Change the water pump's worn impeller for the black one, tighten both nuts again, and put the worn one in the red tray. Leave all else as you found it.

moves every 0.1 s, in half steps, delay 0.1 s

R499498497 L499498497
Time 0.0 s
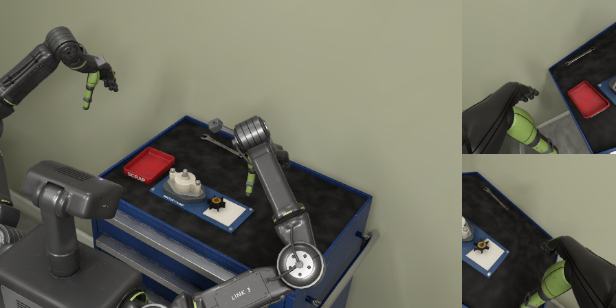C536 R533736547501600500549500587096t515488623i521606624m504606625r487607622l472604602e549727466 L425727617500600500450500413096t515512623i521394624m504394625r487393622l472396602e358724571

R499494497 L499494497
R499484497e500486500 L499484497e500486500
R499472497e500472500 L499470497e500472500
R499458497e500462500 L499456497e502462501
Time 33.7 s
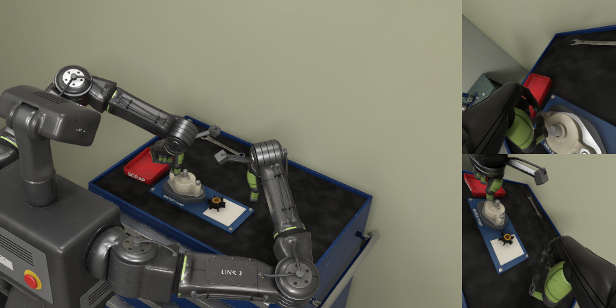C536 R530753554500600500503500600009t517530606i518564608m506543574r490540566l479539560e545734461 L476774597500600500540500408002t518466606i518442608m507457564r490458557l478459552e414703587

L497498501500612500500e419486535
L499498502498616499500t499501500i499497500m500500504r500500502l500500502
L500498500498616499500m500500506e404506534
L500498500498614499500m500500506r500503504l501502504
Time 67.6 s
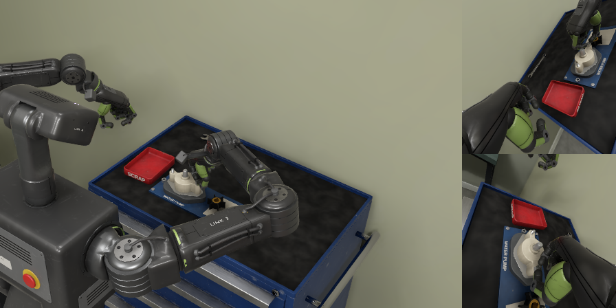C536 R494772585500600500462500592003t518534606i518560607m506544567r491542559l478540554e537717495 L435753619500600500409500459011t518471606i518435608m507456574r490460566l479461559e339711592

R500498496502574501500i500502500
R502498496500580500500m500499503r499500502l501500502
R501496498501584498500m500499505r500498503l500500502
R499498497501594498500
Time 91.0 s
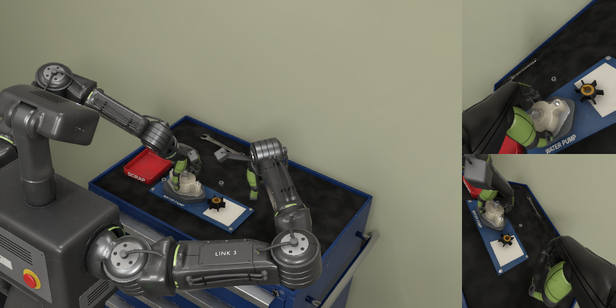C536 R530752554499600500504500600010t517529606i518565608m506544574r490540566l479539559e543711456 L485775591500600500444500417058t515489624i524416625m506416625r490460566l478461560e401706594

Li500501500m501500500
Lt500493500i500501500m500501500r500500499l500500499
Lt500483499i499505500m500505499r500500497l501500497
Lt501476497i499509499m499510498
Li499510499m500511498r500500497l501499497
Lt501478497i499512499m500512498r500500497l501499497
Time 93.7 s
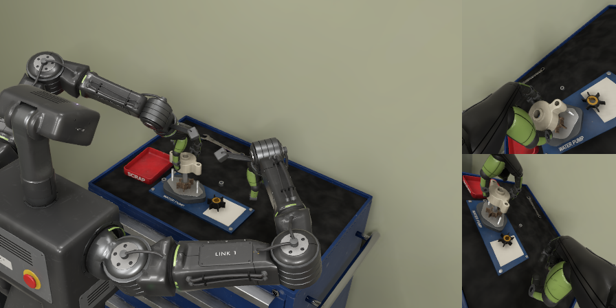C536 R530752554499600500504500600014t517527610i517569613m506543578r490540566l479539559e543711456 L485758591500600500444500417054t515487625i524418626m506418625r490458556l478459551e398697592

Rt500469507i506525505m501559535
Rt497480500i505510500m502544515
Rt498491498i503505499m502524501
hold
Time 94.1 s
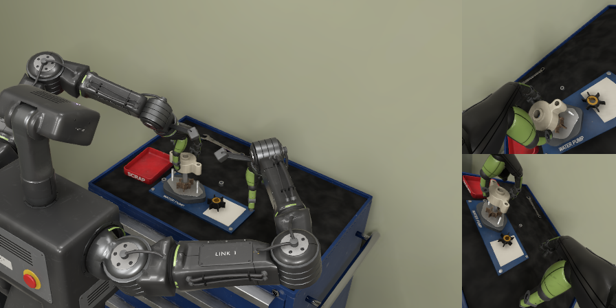C536 R530752554499600500504500600094t517491624i522602625m506598626r490540566l479539559e543711456 L485758591500600500444500417054t515487625i524418626m506418625r490458556l478459551e398697592

hold
R487498507t499516501i500488501m500488500 L494492508500504500500
R475500519501498498500t499511501m500488500 L491486522500510500500
R458504534501492498500t500514501i500489500m500488500e499484542 L485482551498520499500
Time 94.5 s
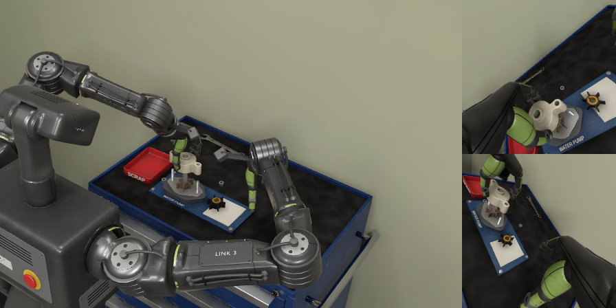C536 R529753555499600500504500600096t515491624i524603625m507603625r490540566l479539559e543711456 L485758591500600500443500418054t515487625i524418626m506418625r490458556l478459551e397697592

R440506550500490500500t500511500i500491499m500488500e497480559 L478478578498532499500
R424508564500488500500t500512500i500490500m500488500e494482578 L471476604499542497500
R413512572500488500500t500512500i500489500m500488500e488486593 L467474620501550498500
R412510574500488500500t500501500i500499500m500499500e482486596 L468474623501552498500
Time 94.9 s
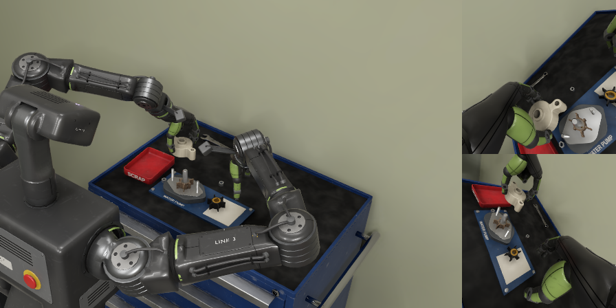C536 R517754565499600500497500600063t515508625i524587625m506586625r490540566l479539559e542707469 L481754607500600499426499433054t515487625i524418626m506418625r490458556l478459551e385701597

R417510570500488500500t500500499i500498500m500498500e477488589 L471476618501550498500
R421510565503488499500t500502500i500496500m500496500e473496587 L474478608503548499500
R424514560503488499500i500495500e469498583 L474480599503544499500
R434516549502490501500t500504500i500496500 L480482578503534499500
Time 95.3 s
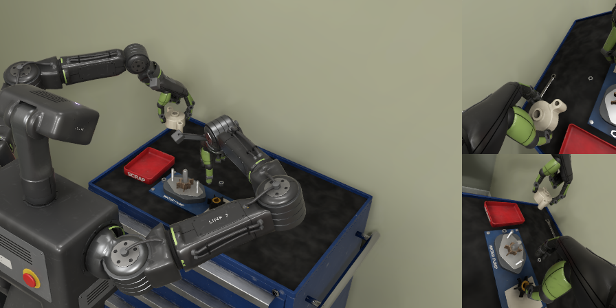C536 R498757581500600499488501599054t515512624i524582626m506581625r490540566l479539559e537705489 L474750634500600499407499464054t515487625i524418626m506418625r490458556l478459551e381710600

R446516540t500505500r500500499 L486488554503524499500
R465512525502498501500t500501500r499500500 L493490526503514499500
R481508511 L497494505
R493504501t500499500r500500501 L497496496
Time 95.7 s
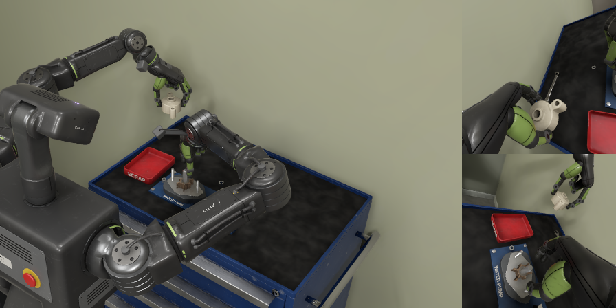C536 R486761591500600500483500598045t515517624i524578626m506577625r490540566l479539559e531705501 L471748648500600499402500483054t515487625i524418626m506418625r490458556l478459551e389713599

R496500498
hold
hold
hold
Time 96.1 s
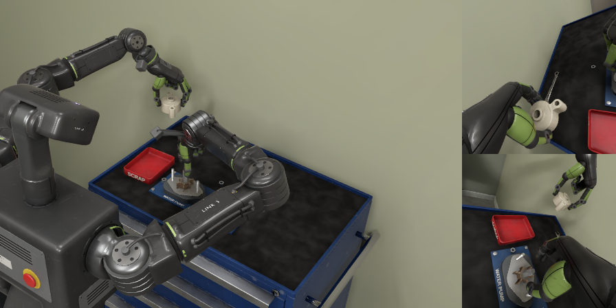C536 R485762591499600500483500598046t515516624i524578626m506577625r490540566l478539559e531706502 L470748648500600500401500483054t515487625i524418626m506418625r490458556l478459551e389713599

hold
R500498496 L500496496
R503498495 L501496494
hold
hold
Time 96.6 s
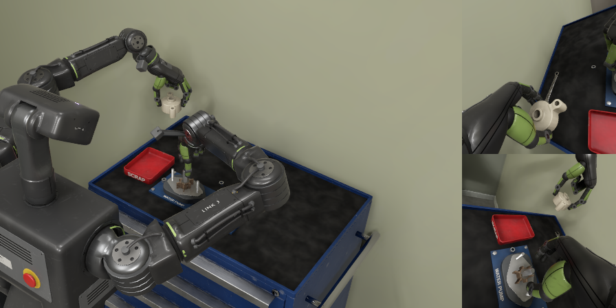C536 R485762591499600500483500598046t515516624i524578626m506577625r490540566l478539559e531706502 L471748647500600500401500483054t515487625i524418626m506418625r490458556l478459551e389713599

hold
R499504497
R499512497 L498496495
R499524497
R500536496
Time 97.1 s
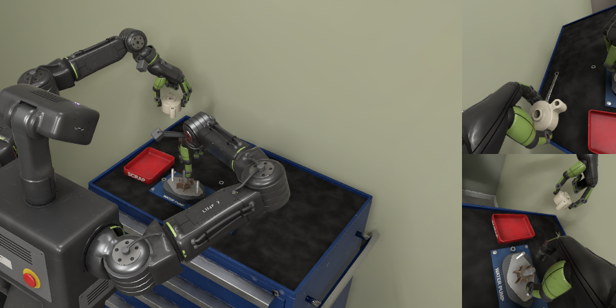C536 R485763591499600500483500598046t515516624i524578626m506577625r490540566l478539559e531707502 L471748647500600500401500483054t515487625i524418626m506418625r490458556l478459551e389713599

R500542496501500498500
R499540497e496514512
R497532496
R497524496500500500500
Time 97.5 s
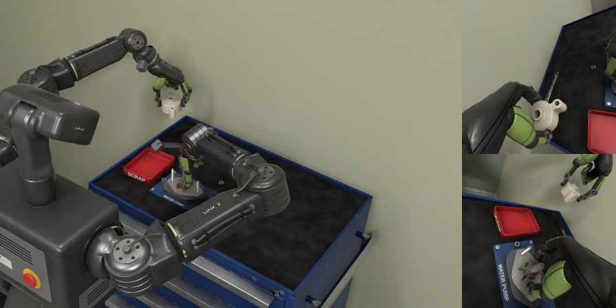C536 R486772591500600500483500598046t515516624i524578626m506577625r490540566l478539559e531710503 L471748647500600500402500483054t515487625i524418626m506418625r490458556l478459551e389713599

R499516497
R499508497t500505500i500495500m500495500
R499502497
R499500497500498500500t500505500i500494500m500495500
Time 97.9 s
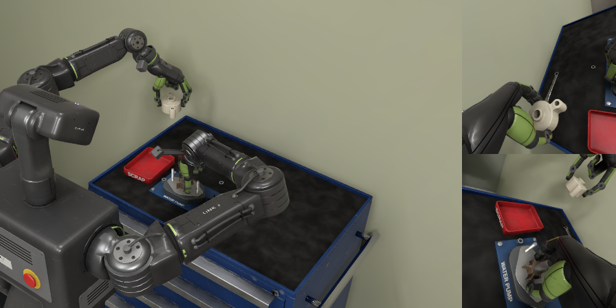C536 R485777591500600500483500598045t515517624i524577626m506577625r490540566l478539559e531712504 L471748647500600500401500483054t515487625i524418626m506418625r490458556l478459551e389713599

Rt500504500i500494500m500501500
Rt500504500i500494500
Rt500504500i500494500
Rt500505500i500494500
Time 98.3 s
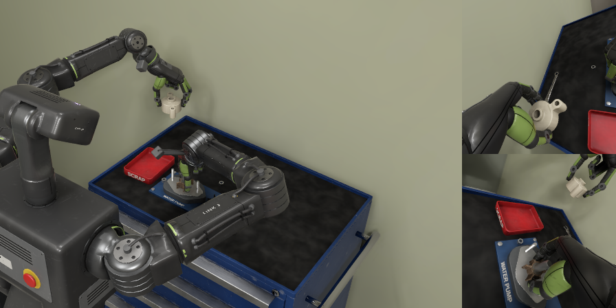C536 R485777591500600500482500598035t515522625i524569626m506575625r490540566l478539559e531712504 L471748647500600500401500483054t515487625i524418626m506418625r490458556l478459551e389713599

R499498497500502500500t500505500i500494500
Rt500505500i500499500
Rt500505500
Rt501503500i500500499
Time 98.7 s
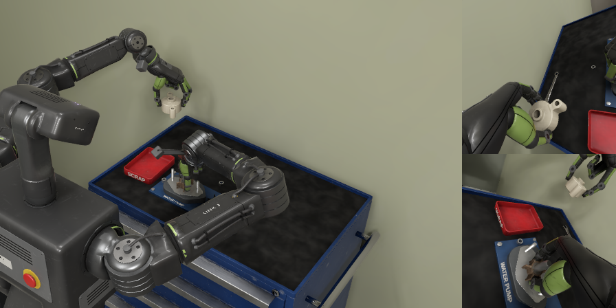C536 R485777591500600500483500598029t514527625i524567626m506576626r490540566l478539559e531712504 L471748647500600500401500483054t515487625i524418626m506418625r490458556l478459551e389713599

Rt501505498i499493498m500497499r500500499
Rt502510497i499489498m500494498r500500497l501500498
hold
Rt501510498r500500497l501500497
Rt502521494i498487496m500492498r500500497
R498500495500498500500t504534486i497480492m500486496r500500497l500500498
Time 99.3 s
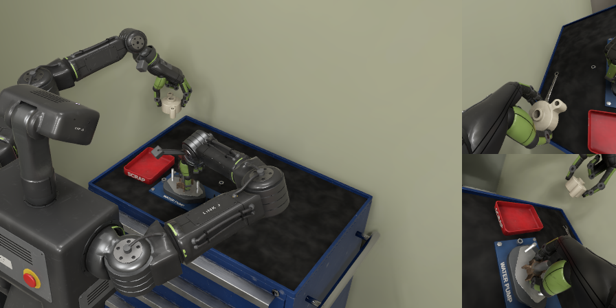C536 R486776591500600500483500598026t514528624i524565626m506573624r490540564l479539557e531712504 L471748647500600500401500483054t515487625i524418626m506418625r490458556l478459551e389713599

Rt507542479i496475489m499484494r500500497l500500498
Ri495473488m499490496r500500497l500500498
Rt509541479i494469487m500493498l500501498
Rr500501497l500501498
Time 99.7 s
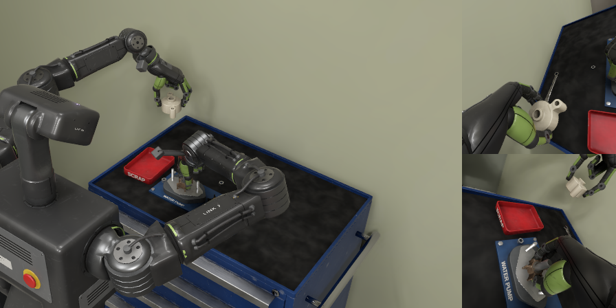C536 R485777591500600500482500598017t512532623i526565626m506563622r490540560l479539554e532712504 L471748647500600500401500483054t515487625i524418626m506418625r490458556l478459551e389713599

R500498500498502499500t510540479l500501498
R500496500499502502500m500493498l500501498
R503494499499500506500
R503488499499500511500t512540478i495468486r499501499l500501499 Lt502478496i498512498r500499499
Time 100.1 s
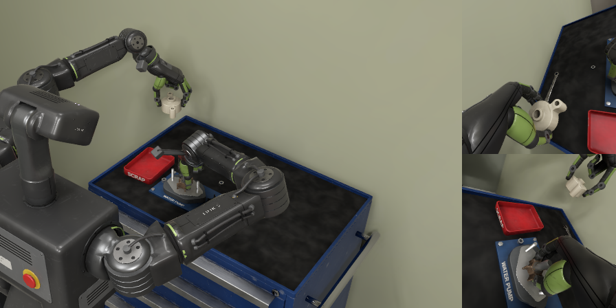C536 R485776591499600500483500599017t511532624i524566626m506564623r490541557l478541552e531712504 L471748647500600500401500483054t515487625i524418626m506418625r490458556l478459551e389713599

R503480499497500514500
R502472501498500517500
R502462501498500517500r500502499
R500454500500500513500
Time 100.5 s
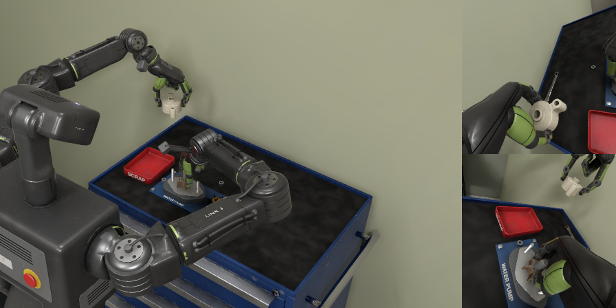C536 R486775591489599497483501598017t512533623i526566627m506564623r490542556l478542551e533714502 L471748647500600500401500483054t516487624i523419625m506418625r490457556l478458551e389713599

R500448500500500509500
R497446501499500506500
R499440502500500504500i493467485e496478498
R498444499
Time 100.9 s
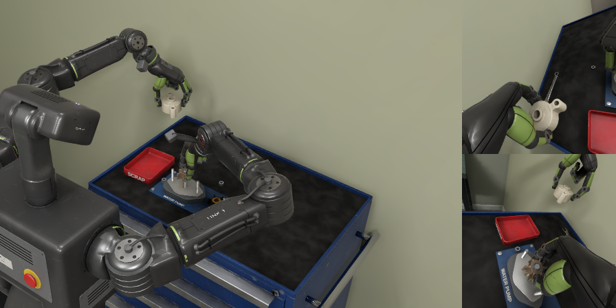C536 R486767591482598496483501598017t512533623i526566627m506564623r490543556l478542551e534714500 L471748647500600500401500483054t516487624i523419625m506418625r490457556l478458551e388713599

R498456499t513540478
R497478496
R499490497
Ri493466484m500493498
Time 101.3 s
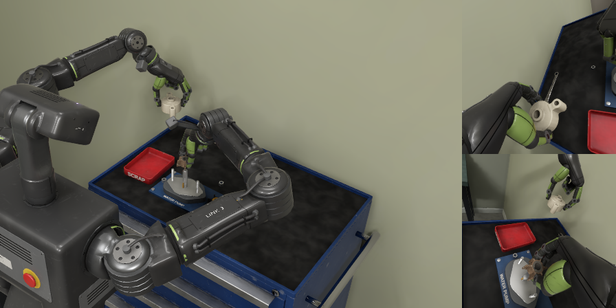C536 R486758591481598497482500598017t512533623i526566627m506564623r490543556l478542551e533710500 L471748647500600500402500483054t516487624i523419625m506418625r490457556l478458551e388713599

hold
R499498497
hold
R495498502t513534483i494471488m500497499 Lt500478496i499511499m501511498
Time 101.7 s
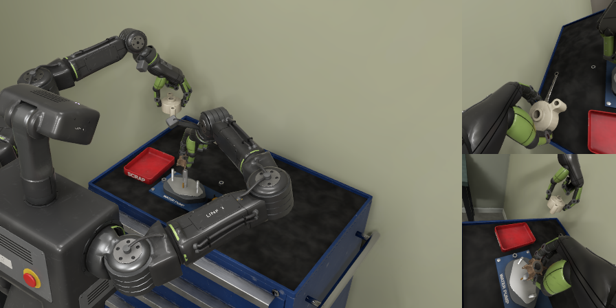C536 R486758591480598496482500598017t513533623i526566627m506564624r490543556l478542551e533710500 L471748647500600500401500483054t516487624i523419625m506418625r490457556l478458551e389713599

R486500509t513530487i494473490m500499500
R472502524501502498500t512527489i496475491m500501501
R457504541502502496500t505524491i500476492m501504502
R442508556502502496500t502521492m501505502e452496567
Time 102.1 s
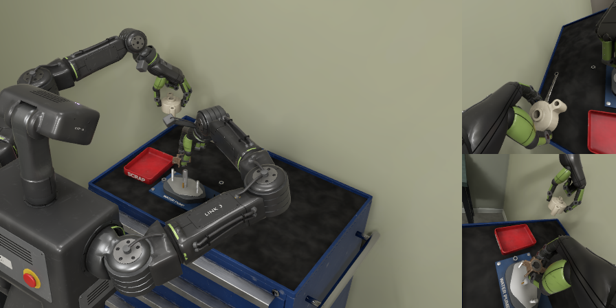C536 R483758594481598496483500599018t520533624i523569627m506563623r490543556l478542551e531709503 L471748647500600500401500483054t515487624i524419625m507418625r490457556l478458551e389713599

R430510567502502496500t501520493e437498578
R428512571503502495500t502519493i497476492e430506579
R430522565t503518493m500502500e428514575
R444536552502502496500t504518494
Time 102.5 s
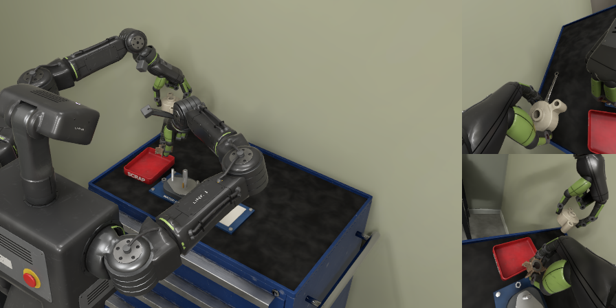C536 R468761608484599497484500599020t517533624i524569627m506567625r490543556l478542551e518709519 L471748647500600500401500483054t515487624i524419625m507418625r490457556l478458551e389713599

R460552538t504517494i496478493
R476560524
R487560511
R495554502 Lt502478496
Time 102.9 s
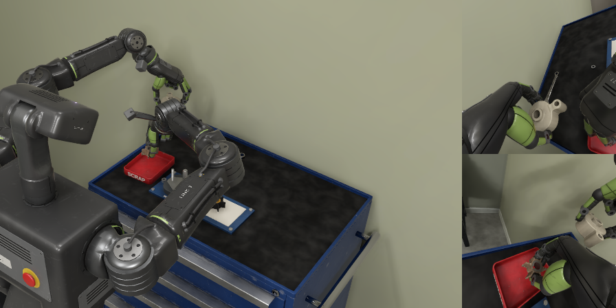C536 R459772618485599498485500599020t516532624i525568627m506568625r490543556l478542551e508715528 L471748647500600500402500483054t515487624i524419625m507418625r490457556l478458551e389713599

R499540497
R497524496
R497510496
R500504496
